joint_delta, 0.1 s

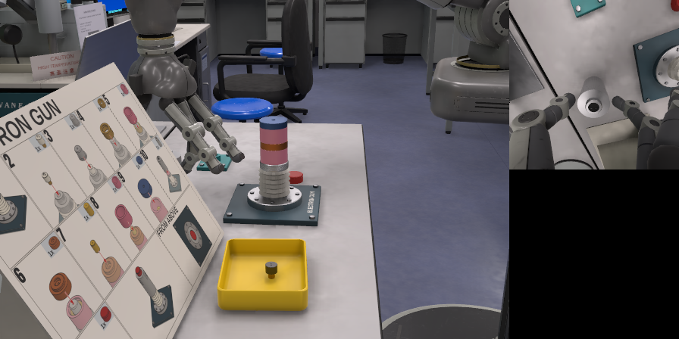R joints -29 60 35 53 -57 89 -136, 575 512 81, 0 0 -100, -98 21 0, 66, tips 0 -46 176, 30 125 157, 0 43 178, -30 124 157. Torso joints 737. Camera 109 1430 427, 30 -89 -34, -95 -31 -2

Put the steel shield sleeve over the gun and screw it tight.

R500500500501500499501496t500504500i500500500m500496500r500500500
